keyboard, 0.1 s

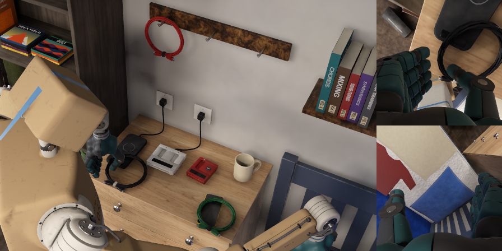R 391 1284 801, 0 100 0, -31 0 95, 156, tips 0 -96 181, 43 93 184, 14 93 184, -14 93 184, -43 93 184. L -277 1485 1387, 1 100 3, 100 -1 -2, 35, tips 0 31 179, 43 -30 183, 14 -30 183, -14 -30 183, -43 -30 183. Camera 1542, 3 67 74, 100 -4 0

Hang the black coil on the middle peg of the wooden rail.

L> d1 f9 x4 thumb 0 -5 -1
